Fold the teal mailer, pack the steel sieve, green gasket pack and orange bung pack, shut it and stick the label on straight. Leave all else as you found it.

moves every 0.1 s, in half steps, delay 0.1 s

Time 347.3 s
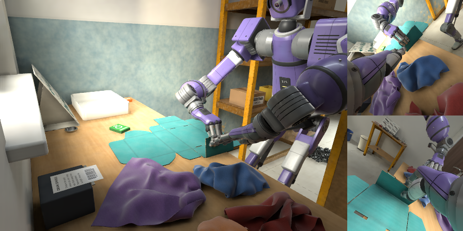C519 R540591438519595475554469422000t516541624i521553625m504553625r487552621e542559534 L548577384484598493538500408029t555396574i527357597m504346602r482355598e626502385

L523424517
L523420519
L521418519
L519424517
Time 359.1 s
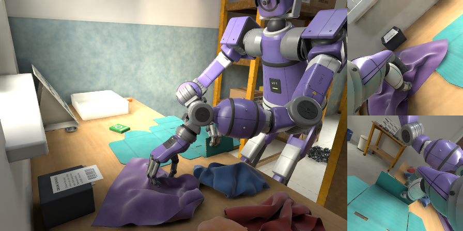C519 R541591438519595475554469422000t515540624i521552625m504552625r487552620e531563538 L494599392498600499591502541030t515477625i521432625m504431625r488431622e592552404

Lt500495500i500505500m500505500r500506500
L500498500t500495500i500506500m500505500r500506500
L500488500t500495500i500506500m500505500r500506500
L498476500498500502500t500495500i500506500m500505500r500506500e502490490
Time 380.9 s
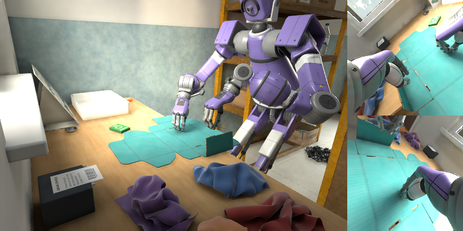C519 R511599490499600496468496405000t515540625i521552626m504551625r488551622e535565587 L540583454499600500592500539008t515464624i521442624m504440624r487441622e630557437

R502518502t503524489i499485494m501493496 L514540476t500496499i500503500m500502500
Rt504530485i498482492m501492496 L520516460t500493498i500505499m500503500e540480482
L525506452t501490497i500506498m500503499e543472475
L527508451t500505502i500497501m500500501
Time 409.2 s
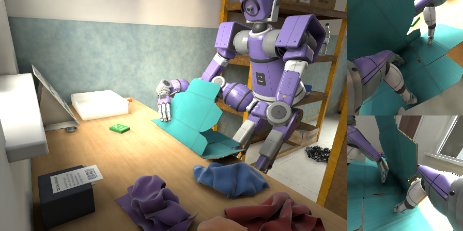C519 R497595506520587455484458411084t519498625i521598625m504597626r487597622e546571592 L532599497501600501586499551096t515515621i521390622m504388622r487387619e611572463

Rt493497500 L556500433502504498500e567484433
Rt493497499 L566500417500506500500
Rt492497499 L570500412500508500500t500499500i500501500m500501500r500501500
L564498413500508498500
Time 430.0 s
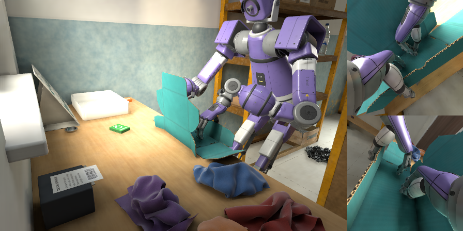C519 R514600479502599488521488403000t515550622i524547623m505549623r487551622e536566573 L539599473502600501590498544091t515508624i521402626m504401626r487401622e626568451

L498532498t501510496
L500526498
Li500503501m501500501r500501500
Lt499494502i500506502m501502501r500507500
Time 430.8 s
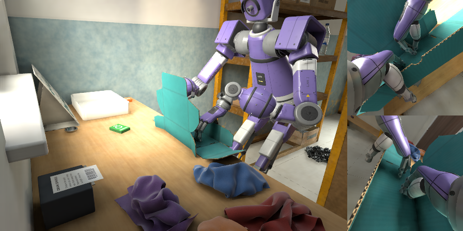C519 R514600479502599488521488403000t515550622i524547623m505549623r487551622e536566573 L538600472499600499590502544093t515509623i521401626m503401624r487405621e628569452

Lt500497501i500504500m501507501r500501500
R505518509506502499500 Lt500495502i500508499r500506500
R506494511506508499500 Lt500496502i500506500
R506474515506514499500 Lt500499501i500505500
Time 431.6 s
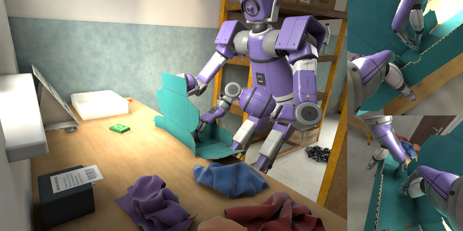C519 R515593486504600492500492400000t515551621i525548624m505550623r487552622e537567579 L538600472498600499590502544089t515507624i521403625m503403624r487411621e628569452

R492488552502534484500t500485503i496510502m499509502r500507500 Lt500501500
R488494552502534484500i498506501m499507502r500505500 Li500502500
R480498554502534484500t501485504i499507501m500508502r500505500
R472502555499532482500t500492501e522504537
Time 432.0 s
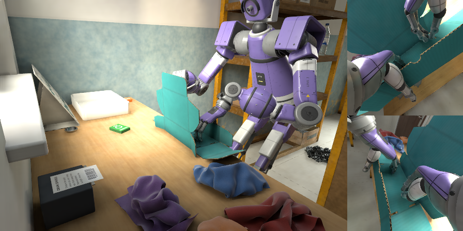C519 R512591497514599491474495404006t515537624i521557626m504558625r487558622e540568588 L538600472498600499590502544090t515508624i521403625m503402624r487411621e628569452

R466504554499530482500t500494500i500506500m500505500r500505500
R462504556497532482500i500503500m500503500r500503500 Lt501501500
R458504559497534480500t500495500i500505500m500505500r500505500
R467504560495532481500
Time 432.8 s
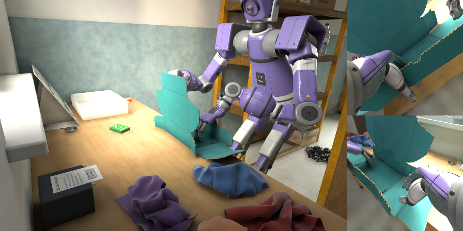C519 R505592523530591471431500427027t515526624i521568626m504568625r487569622e554569608 L538600472498600499590502544091t515509624i521403625m503403624r487411621e628568452

R558520536488534490500t500496500i500504500m500504500r500504500e606518530
R550518498491528491500
R514512461495516495500
R474506437
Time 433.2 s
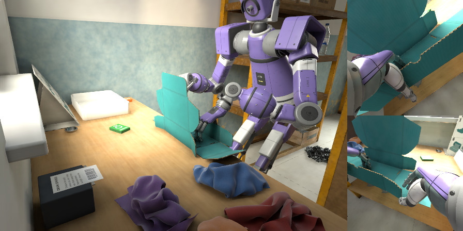C519 R513595524529586459418500442034t515522624i521571626m504572625r487572622e570573609 L538600472498600499590502544092t515509624i521403625m503402624r487411621e628569452

R452502437
R455500442
R469500442t501502500
R486500437
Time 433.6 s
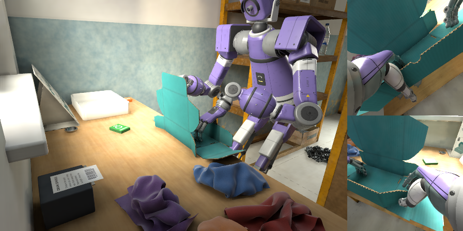C519 R505596511530586459419500442038t514519625i521572626m504572625r487572622e559575597 L538600472498600499590502544091t515509624i521404625m503402624r487411621e628569452

R507500438t502504500
R521500442500502502500
R531500451t503504500
R536502460t505505500 Lt500499500
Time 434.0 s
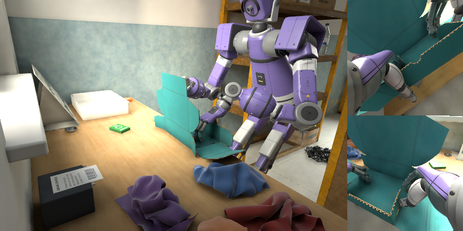C519 R508595499529587459418500442035t513522624i521572626m504572625r487572622e560577588 L538600472498600499590503544092t515510624i521403625m503402624r487411621e628569452

R536502472
R530502485
R521502495t502500500
R503502506t502499500
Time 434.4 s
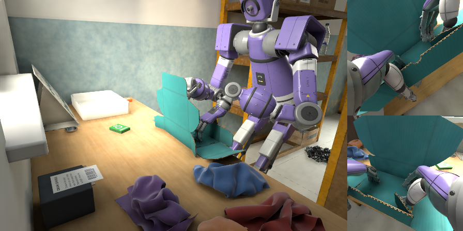C519 R515595495528587459418500442032t516525624i521572626m504572625r487572622e564578586 L538600472498600499590502544091t515509624i521404625m503402624r487411621e628569452

R470498519t501498500
R449496538500500502500t500497500
R451494560502500510500t499497500
R453492576502500514500t499496500i500501500m500501500r500501500
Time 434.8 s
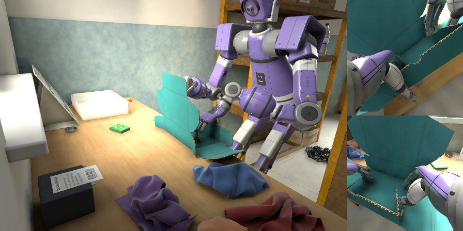C519 R507595503526588460418498442034t517523624i521572626m504572625r487572622e560576592 L538600472498600499590502544091t515509624i521404625m503402624r487411621e628569452

R446494585502498516500t498497500
R432500573501496508500t499495500i500504500m500504500r500504500e475476546
R411506554501496496500t499497500e448474516
R401506517500496488500t500497500i500504500m500504500r500504500
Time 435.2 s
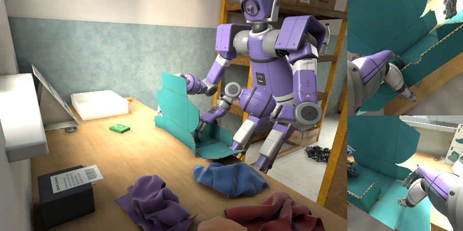C519 R492594519522589461420494441042t515518624i521575626m504575625r487576622e553571601 L538600472498600499590502544091t515509624i521404625m503402624r487411621e628568452

R410506467498500486500t500495500i500505500m500505500r500505500
R440504438498502488500t500496500r500503500
R487506439499504494500t500496500i500504500m500504500r500503500
R522506460500506498500m500502500
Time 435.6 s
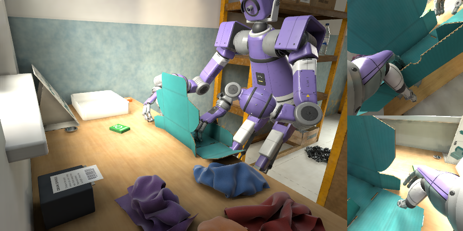C519 R480595509530587460419500441051t515514624i521580626m504580625r487580622e542569590 L538600472498600499590502544091t515509624i521404625m503402624r487411621e628568452

R537504490
R542502510
R546502523
R553502526
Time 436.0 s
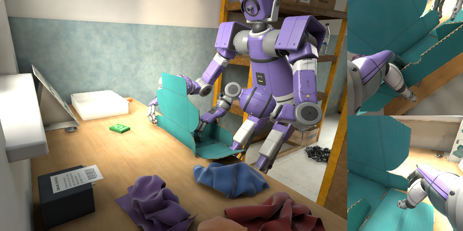C519 R489595510528587459418500442054t515513624i521582626m504581625r487581622e548571594 L538600472498600499590502544091t515509624i521404625m503402624r487411621e628568452

R560502519
R561502503i499498500
R560502483500502500500
R556502467497504505500i500497499
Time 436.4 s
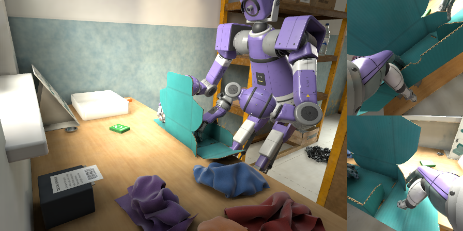C519 R502595512528587459418499443054t515513624i520582626m504581625r487581622e558574598 L538600472498600499590502544091t515509624i521404625m503402624r487411621e628568452

R554502455493506509500i500497499
R543502449490508512500
R526502443490508514500
R508502446492508513500i501499500
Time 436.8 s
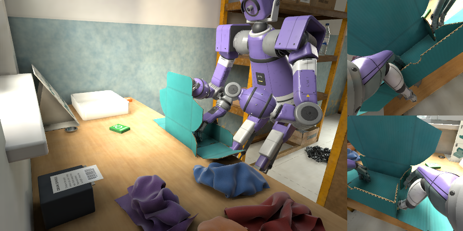C519 R510596502518586452415489448053t514513624i520579625m504581625r487581622e568578593 L538600472498600499590502544091t515509624i521404625m503402624r487411621e628568452

R498502450493506509500
R494502460495504505500i501500501
R492502477i501501501
R496500503503498495500i500502501e483496509
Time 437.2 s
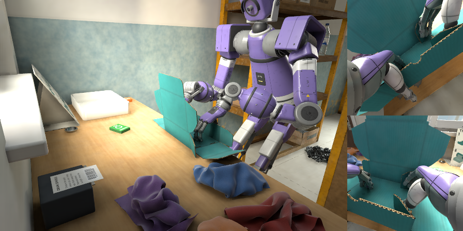C519 R510596494512585449414483452052t514513624i521579625m504581625r487581622e570579586 L538600472498600499590502544091t515509624i521404625m503402624r487411621e628568452

R500496536510490486500t501500500
R498492563514486484500t501498500i500502500m500501500r500501500
R491492574515484490500t501498500i500502500
R480492582514480500500t501496500i500503499m500502500r500502500
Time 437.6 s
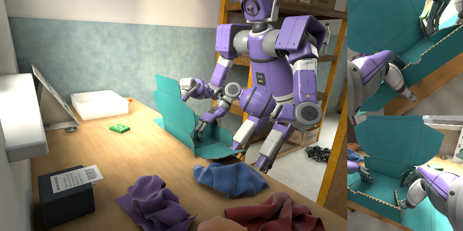C519 R510594505524587458418495443054t515512624i521581626m504582625r487581622e562576596 L538600472498600499590502544091t515509624i521404625m503402624r487411621e628568452

R468490592516476510500t500498500i500502500
R468490580516478514500
R482496539t499500500
R493500509502496502500
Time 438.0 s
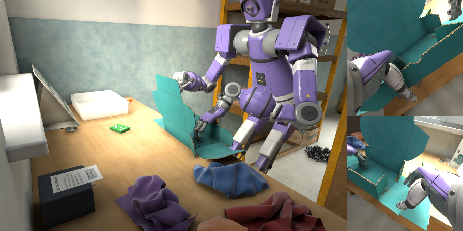C519 R504593521522593469427495432058t515510624i521583626m504583625r487583622e555569609 L538600472498600499590502544091t515509624i521404625m503402624r487411621e628568452

hold
hold
L509522503i500501500m501504501r500499501
R498500500i500501500m500501500r500502500 L510524502i500499500m501501501r500495501
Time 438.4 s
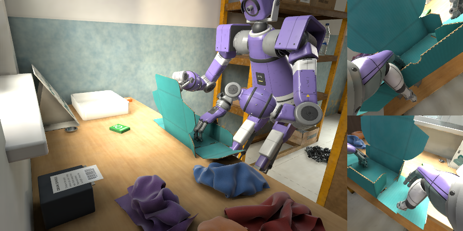C519 R504593521522593469427495432058t515510624i521583626m504583625r487583622e555568609 L538600472498600499590503544092t515509624i521403625m503402624r487410621e628568452

R492488501504502501500 L511526504t500502500i500494500m501494502r500490500
R482472503509504503500t500499500m500502500 L511526504t500498501i500497501m501498502r500490500
R468448503514506502500i500501500 L510526502t500503500i501492499m501495502r501491499
R458430504521506503500t500498500i500502500m500502500r500502500 Lt500508497i501490496m501490500r500488498
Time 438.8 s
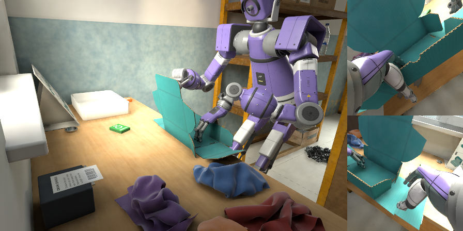C519 R501587522520594474425498434060t515510624i521584626m504585625r487585622e550567608 L539601473497600499590503544096t515509624i521398625m503397623r487399622e629569452

R450414502523508503500 L506526501t500511496i501489495m501489500
R443406499523508503500t500498500i500502500m500502500r500502500 Lt500508496i500490495m501489500
R443406495521508503500 Lm502489500
R445408486517506504500 Li500498498m502489500
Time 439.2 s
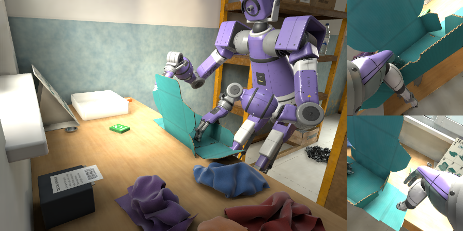C519 R490567522517598489422506438064t515508624i521586626m504587625r487587622e531558599 L540601473497600498590503544096t516520619i521390623m503394622r487390620e630569452

R451416471512504502500 Lt498499499i500500499
R459430456506502501500 Lt499498500i500505502m501496500r500501501
R467442430 Lt500503498i500507503m500501501r500506502
R478458406t500501500i500499500m500498500r500499500 Lt501501499i500509503m500505502r500508501
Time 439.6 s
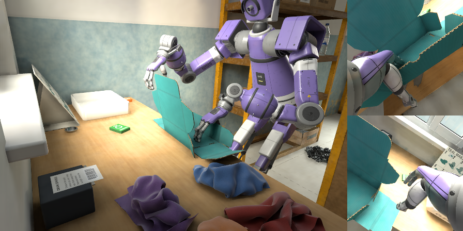C519 R481551513516599494420509440064t515508624i521586626m504587625r487587622e518548584 L540601473497600498590503544096t514519619i521393624m504387621r487391621e630569452

R498488395t500504500m500499500 Lt501500500r500508501
R517518400t500501500m500499500
R522540434
R520544475 Lt500499500
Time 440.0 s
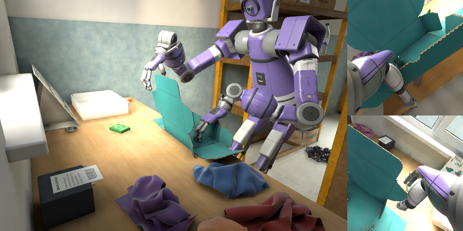C519 R483553494516599494420509440061t515509624i521586626m504586625r487586622e517546569 L539601473497600499590503544096t515519619i521394624m504389622r487399622e630569452

R533530507 Lm500504503r500501500
R552512524 Lt500499500
R566500536 Li500507502
R567494542e505508548
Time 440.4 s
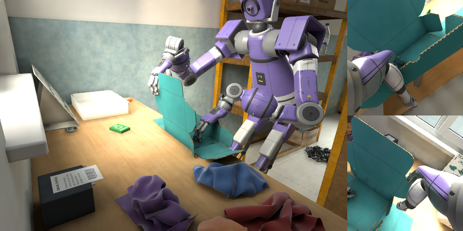C519 R494556499515599494420508440062t515509624i521586626m504586625r487586622e521552574 L539601473497600498590504544096t515519618i521395624m504389622r487400622e630569452

R535490531e490488542
R495486519e480474527
R465478522i500499500e478466528
R449474540e481466537
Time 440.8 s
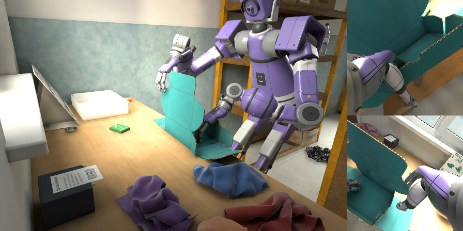C519 R496553504515599494420508440062t515509624i521586626m504586625r487586622e518548581 L539601473497600498590504544096t515519618i521395625m504389622r487400622e630569452

R454480568
R469494588
R494528590
R512554579
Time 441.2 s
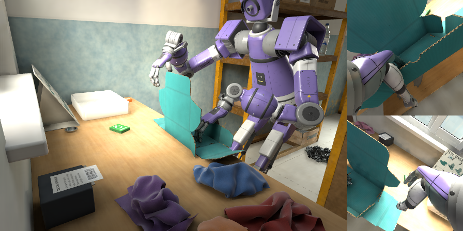C519 R489552521515599493420508440062t515509624i521585626m504586625r487586622e520546597 L539601473497600498590504544096t515519618i521395625m504390622r487400622e630569452

R513544547
R504518516
Lt500499500
hold
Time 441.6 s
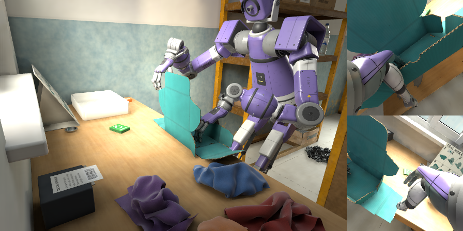C519 R491558527515599494420508440062t515509624i521585626m504586625r487586622e525548605 L539601473497600498590504544096t515518618i521396625m504389622r487400622e630569452

R502506500500498500500t500496500i500503500m500503500r500503500
R527540504497488505500
R552574510493478507500
R563588517491472509500t500495500i500505500m500505500r500505500 Lt500499501i500507502m500505503r500501500
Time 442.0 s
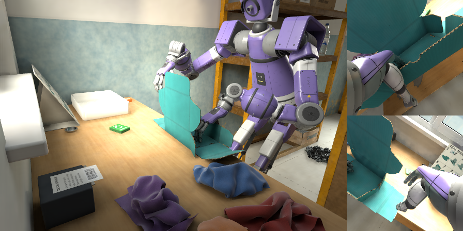C519 R497566528513599492425505434068t515505624i521588626m504588625r487589622e531551612 L539601473497600498590504544096t515518618i521396625m504389622r487400622e630569452

R562586519491472509500t500497500i500503500m500503500r500503500
R556580520493472509500t500493500i500507500m500507500r500507500
R549572519493472507500t501497500i500503500m500503500r500503500 Li500507502r500501500
R541564520495472507500t501492500i500507500m500507500r500507500
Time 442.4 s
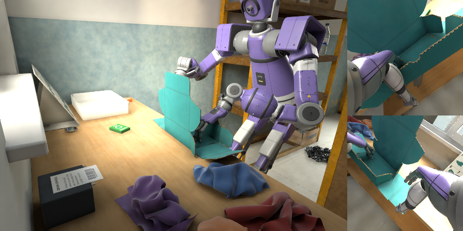C519 R509582533508599489441495419081t515499624i521595626m504595625r487595622e546552626 L539601473497600498590504544096t515517619i521396625m504390623r487401622e630569452

R538558523497472507500t500497500i500503500m500503500r500503499
R532546523497472505500t500493500i499505500m500508500r500508499
R530538526499472504500t500497500m500504500r500504500
R523528529501470504500t500493498i500507498m500508499r500508500 Lt500501500
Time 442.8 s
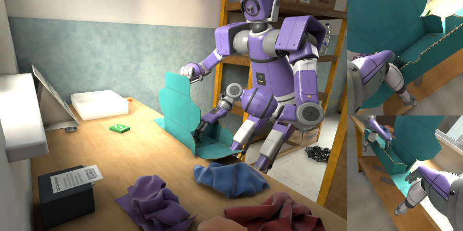C519 R516593538506599488459491409094t515492624i521601626m504602625r487602621e552546634 L539601473497600498590504544096t515517619i521397625m504390623r487401622e630569452

R513522534503466504500t500498499i500503499m500502500r500502500 Li500506501
R506518540503464506500t500493497i500507497m500507498r500506498
R501514544503462506500t500497499i500503499m501500500r501500500e477434524
R497512545503464506500t500494498i500507497m500505498r500506498 Lt500501499i500505501r500501500
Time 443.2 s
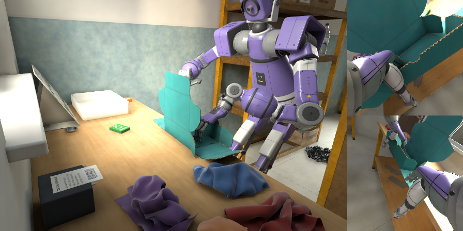C519 R518596547504599491485492402096t515487622i521604625m504607624r487607621e548532640 L539601473497600498590504544096t515518619i521397625m504390623r487401622e630569452

R494512543503468506500t500497499m500503499r500504499 Lt500502499i500504501
R494514537501472506500t500492495i500512494m500509495r500509495
R495516531501476506500t500497499i500505498m500502500r500501499
R495520519501486504500t500495497i501510495m500505497r500505497
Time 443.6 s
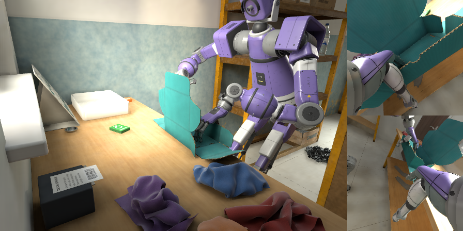C519 R517599555501600492506492401096t515480619i521610622m504613621r487614618e546526642 L539601473497600498590504544096t515520618i521397625m504390623r487402622e630569452

R497524509498494500500i500506496m500503498r500503498
R500534502488500500500t498493495i500512492m500509493r500508494
R504544501478504499500t499494497i500504496m500502499r500501499
R504552501469506499500t499496497i500503496m500505497r500505496
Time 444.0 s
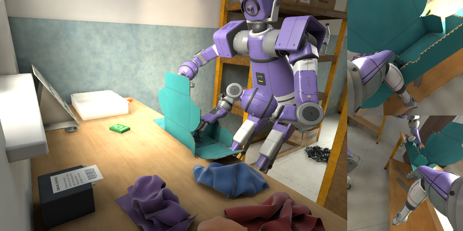C519 R518606556501599484508484402096t514474616i521617619m504620617r487619614e552533642 L539601473497600498590504544096t515520618i521397625m504390623r487402622e630569452

R504556501465508497500t501500500i501501498m500499501r500500501
R504556501463510498500t500496497i500508494m500505496r500506496
R504552499464508500500t501497497i500505496m500502498r500502499
R502544498468506501500t501493494i500509493m500507494r500507494
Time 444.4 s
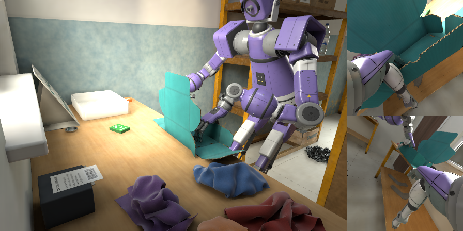C519 R519617556501591458501458409096t514470613i521621614m504622615r487623611e568552635 L539601473497600498590504544096t515520618i521397625m504390623r487402622e630569452

R497536494476506502500t501495495i500507494m500507494r500507494
R471526472482504501500t500496495
R450512449490500500500
R455494454t500499499 Li500495498m500501500r500488498
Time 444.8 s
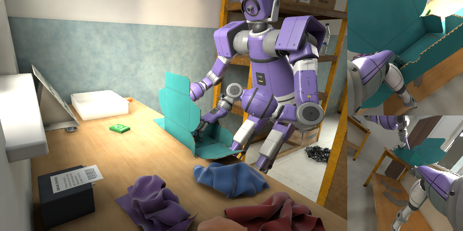C519 R514622550500583444499444417096t515465607i521628608m504629609r488630606e568562625 L539601473497600498590504544096t515520618i521397625m504389623r487402622e630569452

R474476474500500500500 Li500504501m500505502r500501500
R487450492e485478522 Lr500503500
R484424498500498500500t500502502i500498502m500497502r500497502e479464536 Lt500498501i500508502
R474410492500488500500i500499501m499499501e460460528 L504522499t500495502i500509502m500508503
